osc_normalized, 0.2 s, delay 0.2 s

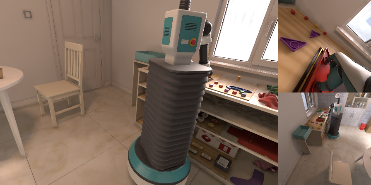R 355 -398 876, 1 -1 -100, 42 -91 1, 44, tips 15 7 124, 15 87 125, 6 45 63, -10 43 56, -22 42 51. Base. Camera -837 589 1215, 85 -35 -40, -35 -93 7

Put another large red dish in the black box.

[0.006, -0.006, -0.002, 0.000, 0.000, 0.000, 0.39, 0.000, 0.000, 0.000, 0.000, 0.000, 0.000, 0.000, 0.000, 0.000, 0.000, 0.000, 0.000, 0.000, 0.000, 0.000, 0.000, 0.000, 0.000]
